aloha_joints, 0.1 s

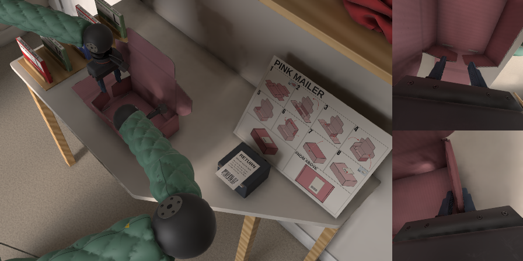R joints 119 27 -126 116 -106 57 -91, 750 -38 30, 45 3 -89, 7 -100 0, 23. L joints 104 48 -101 109 98 -86 -26, 736 204 88, 1 0 -100, -100 -6 -1, 52. Torso joints 444. Base. Camera 348 -704 1185, 36 43 -82, 76 -65 0
[1.818, 0.836, -1.756, 1.911, 1.709, -1.508, -0.459, 0.47, 2.077, 0.479, -2.198, 2.030, -1.851, 0.986, -1.584, 0.21, 0.444, 0.000, 0.000, 0.000]

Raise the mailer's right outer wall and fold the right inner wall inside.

[1.812, 0.835, -1.758, 1.906, 1.715, -1.508, -0.463, 0.49, 2.062, 0.473, -2.202, 2.027, -1.868, 0.977, -1.571, 0.17, 0.442, 0.000, 0.000, 0.000]
